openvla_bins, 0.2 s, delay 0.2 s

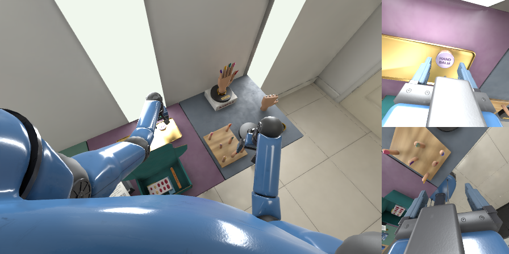R 263 110 775, 0 48 88, 97 20 -11, 94. L -174 -22 1029, 0 48 87, 89 -40 22, 66. Base. Camera 942, 0 -48 -88

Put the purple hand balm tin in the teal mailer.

128 128 128 128 128 128 255 127 135 141 128 128 128 180 128 128 128
